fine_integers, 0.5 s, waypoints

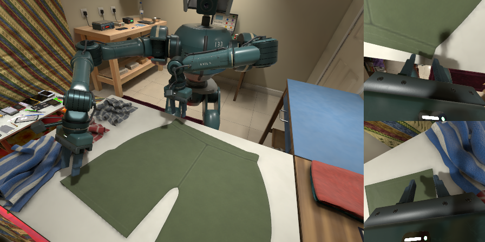R 629 -415 815, 45 -16 -88, -51 -85 -10, 45. L 321 -97 827, 5 9 -99, -51 -85 -10, 44. Base. Camera 942 -101 1275, -78 3 -62, -2 100 7
62893,-41509,81483,28923,-8414,7619,4535,32054,-9681,82731,-29291,8091,-318,4403,0,0,0

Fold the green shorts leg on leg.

62892,-41518,81374,28923,-8416,7618,4535,31877,-10145,81474,-29311,8096,-348,4403,6,-15,-3
